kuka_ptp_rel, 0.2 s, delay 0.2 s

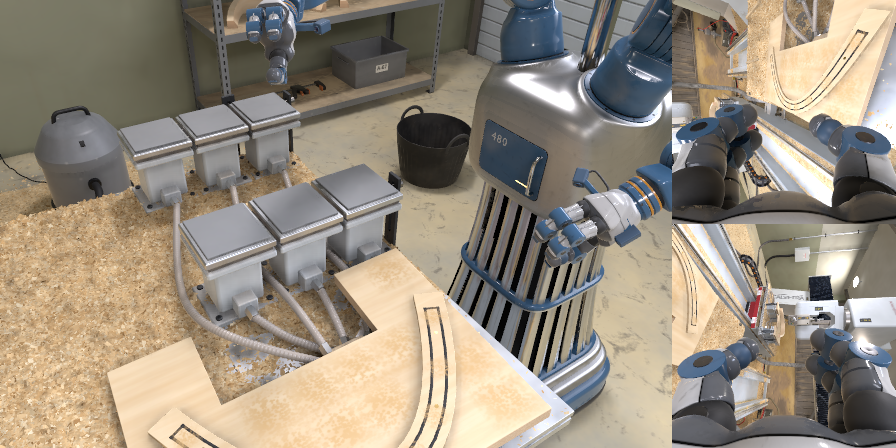R joints 36 71 70 68 -3 27 -74, 721 -67 526, 57 81 -11, 16 2 99, 46, tips 0 -36 116, 15 33 117, -15 33 117. L joints 33 31 -11 120 -72 -43 33, 483 362 328, 79 -27 -55, -60 -14 -79, 47, tips 0 36 116, 15 -34 117, -15 -34 117. Torso joints 258. Camera 1101 742 855, -42 -68 -60, -85 53 1

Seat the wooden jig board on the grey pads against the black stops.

R: PTP_REL {A1 0.01, A2 -1.60, A3 -2.25, A4 -0.46, A5 0.57, A6 11.27, A7 3.70}
R: GRIP(46.9)
L: PTP_REL {A1 3.17, A2 3.89, A3 0.10, A4 0.37, A5 5.20, A6 -9.05, A7 -10.58}
